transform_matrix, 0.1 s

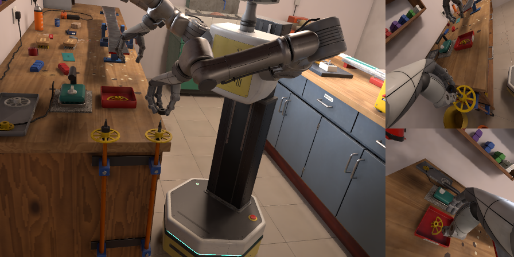R 429 -279 1057, 0 0 -100, 76 -65 0, 40, tips 14 22 134, 24 78 136, 7 79 136, -11 79 132. L 594 74 1013, 0 0 -100, -10 99 0, 18, tips 16 -33 133, 26 -66 135, 7 -69 136, -11 -63 131. Base. Camera 1332 740 1450, -72 -53 -44, -64 76 14
right matrix: 0.646 0.764 -0.002 0.429 0.764 -0.646 0.003 -0.279 0.001 -0.003 -1.000 1.057; gripper: 0.040; thumb: 0.014 0.022 0.134; index: 0.024 0.078 0.136; middle: 0.007 0.079 0.136; ring: -0.011 0.079 0.132
left matrix: -0.995 -0.102 0.003 0.594 -0.102 0.995 0.000 0.074 -0.003 0.000 -1.000 1.013; gripper: 0.018; thumb: 0.016 -0.033 0.133; index: 0.026 -0.066 0.135; middle: 0.007 -0.069 0.136; ring: -0.011 -0.063 0.131
base: 0.000 0.000 0.000

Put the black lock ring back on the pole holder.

right matrix: 0.645 0.764 -0.001 0.429 0.764 -0.645 0.003 -0.279 0.002 -0.003 -1.000 1.057; thumb: 0.014 0.023 0.134
left matrix: -0.995 -0.102 0.003 0.594 -0.102 0.995 0.000 0.073 -0.003 0.000 -1.000 1.010; gripper: 0.003; thumb: 0.008 -0.051 0.127; index: 0.024 -0.058 0.132; middle: 0.007 -0.061 0.133
